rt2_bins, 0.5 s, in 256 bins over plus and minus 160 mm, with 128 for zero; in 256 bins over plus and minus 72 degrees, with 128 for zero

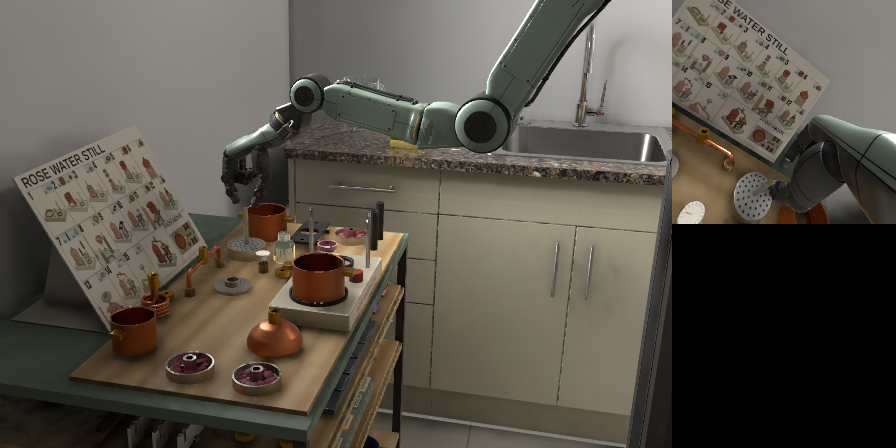R 743 -66 995, 7 -1 -100, 99 -10 7, 11, tips 20 35 149, 21 77 150, 8 53 90, -14 49 80. Base. Camera 173 1445 1504, 23 -91 -33, -97 -24 1

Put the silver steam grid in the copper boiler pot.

0 128 128 108 128 128 128 230 128 128 128 128 128 128 128 128 128 128 128 128 128 128 128
